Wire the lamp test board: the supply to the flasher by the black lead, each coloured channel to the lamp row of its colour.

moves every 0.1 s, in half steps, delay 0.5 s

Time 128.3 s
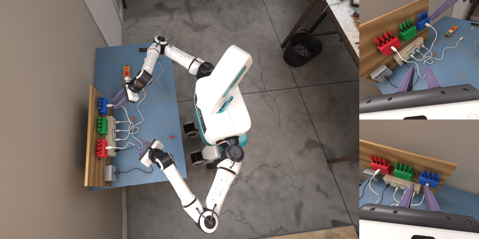C570 R400735366427564476469500595033e468715451 L433749311441566546561500579034e515717219

hold
hold
hold
L500500500500502500500
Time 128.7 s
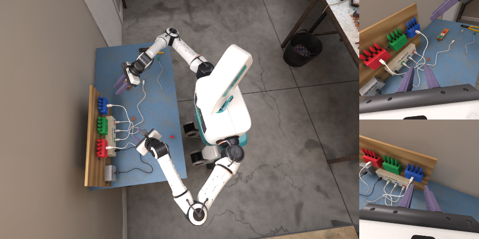C570 R400734386429564471463500593033e483719466 L432746321444566549566500575034e508716224

B500500494
B500500480
R499500503 L501500502 B500500464
R501500504 B500500450
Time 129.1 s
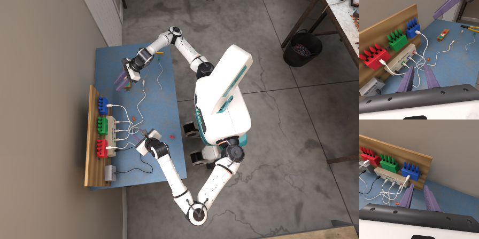C570 R400734388429564471462500593033e484719467 L432746321444566549566500575034e508716224

L499500503 B500500440
R501500502 B500500434
B500500433
B500500435
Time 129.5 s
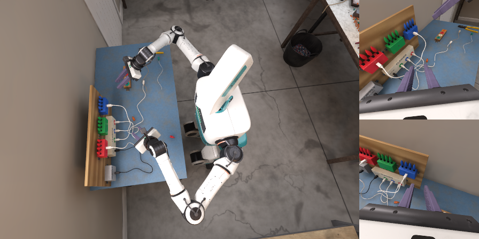C570 R403734396427564476468500595033e491719471 L431746328447566553571500571034e501716227

B500500441
B500500451
B500500465
R499500498 B500500480
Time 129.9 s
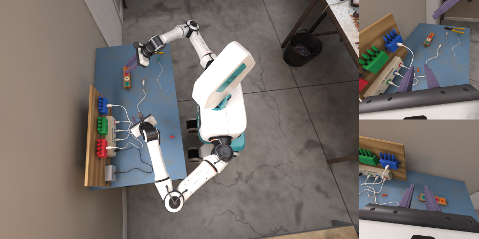C570 R415734426424564490487500599033e517719481 L429746353458566562583500556034e479716240

L501500497
R498500497
L499500498
hold
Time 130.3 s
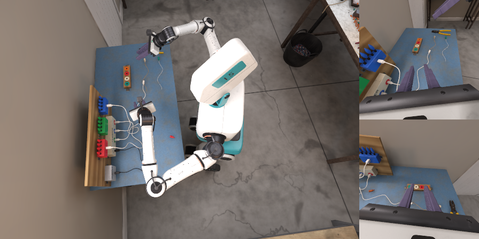C570 R429734446423564502502500600033e538719485 L432746372468566568591500542034e463716253

L500500500
hold
hold
L495518532500504500500
